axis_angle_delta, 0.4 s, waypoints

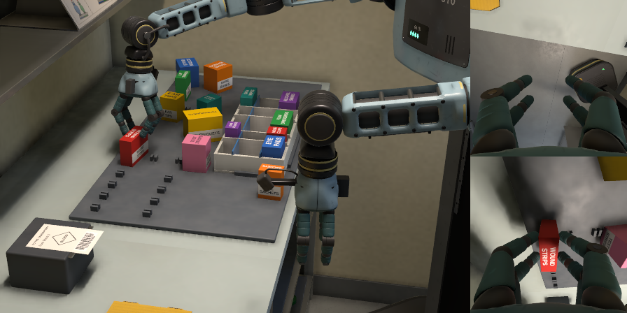R 600 -411 77, 12 11 -99, -69 73 -1, 28, tips 19 -21 132, 19 22 132, -19 22 132, -19 -22 132. L 559 259 135, 0 0 -100, -51 -86 0, 49, tips 19 32 131, 19 -32 131, -19 -32 131, -19 32 131. Base. Camera 1155 1121 810, -42 -79 -45, -89 47 0

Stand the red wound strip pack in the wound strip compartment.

right position: -1.1 0.4 5.8; rotation: 0.00 0.01 1.00 9.2; gripper: 1.1; thumb: 0.0 0.6 -0.2; index: 0.0 -0.9 -0.3; middle: 0.0 -0.8 -0.3; ring: 0.0 0.7 -0.2
left position: 0.0 0.0 0.0; thumb: 0.0 0.0 0.0; index: 0.0 0.0 0.0; middle: 0.0 0.0 0.0; ring: 0.0 0.0 0.0
base: 0.0 0.0 0.0
